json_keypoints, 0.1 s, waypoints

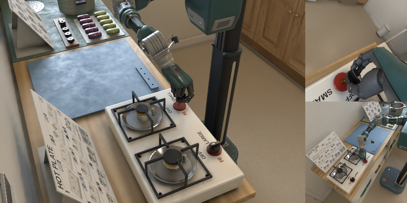R 344 316 992, -1 0 -100, -48 88 0, 28, tips 15 24 124, 24 67 126, 6 68 125, -10 42 56, -22 42 51. Base. Camera 831 1126 1767, -32 -69 -65, -90 43 -2
{"arm": {"points": [345.1, 316.5, 1112.5, 355.8, 294.9, 992.5, 332.6, 337.1, 992.5], "thumb": [15.1, 24.0, 124.4], "index": [24.1, 66.6, 125.5], "middle": [6.0, 67.8, 125.2], "ring": [-10.1, 42.1, 56.0], "little": [-22.1, 42.3, 50.8]}, "base": [0.0, 0.0, 0.000]}

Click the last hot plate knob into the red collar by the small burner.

{"arm": {"points": [342.2, 311.6, 1100.7, 349.4, 296.5, 980.8, 333.3, 325.6, 980.7], "thumb": [16.9, 44.8, 118.4], "index": [22.6, 56.2, 122.7], "middle": [5.8, 58.0, 122.2], "ring": [-10.2, 42.3, 55.9], "little": [-21.5, 41.9, 51.0]}, "base": [-0.1, -0.7, 0.000]}
